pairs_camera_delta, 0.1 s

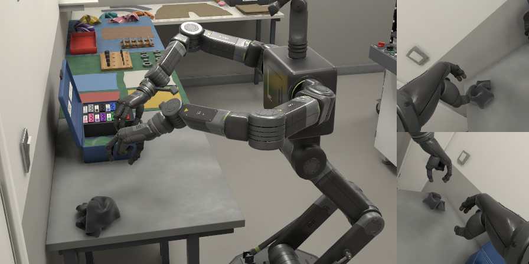R -243 -12 1780, -27 96 5, -54 -11 -83, 44, tips 15 18 124, 24 76 126, 6 76 125, -10 41 66, -21 40 59. L -233 81 1599, -36 86 34, 91 26 32, 44, tips 15 -17 124, 24 -76 125, 6 -77 125, -10 -41 66, -22 -39 60. Base. Camera 1808, -1 -90 -44

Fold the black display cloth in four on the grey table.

R: position x=+0 y=+0 z=+1 rotation rx=-0.1 ry=+0.0 rz=+0.0 thumb thumb_x=+0 thumb_y=+0 thumb_z=+0 middle middle_x=+0 middle_y=-1 middle_z=+0 ring ring_x=+0 ring_y=+0 ring_z=-1 little little_x=+0 little_y=+0 little_z=+0 | L: position x=-7 y=+3 z=+0 rotation rx=+0.0 ry=-0.7 rz=-0.9 grip=-3 thumb thumb_x=+0 thumb_y=-3 thumb_z=+0 index index_x=+0 index_y=+3 index_z=+0 middle middle_x=+0 middle_y=+3 middle_z=+0 little little_x=+0 little_y=+0 little_z=+0
